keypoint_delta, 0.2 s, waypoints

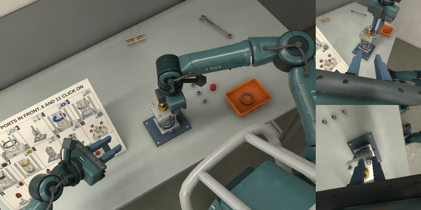R -46 864 456, -1 100 0, 34 0 -94, 18. L -214 790 310, 58 47 66, 75 1 -66, 30. Base. Camera 1019, -10 88 47, 99 11 0

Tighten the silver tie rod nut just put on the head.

R500493499498500499501500501 B500500500
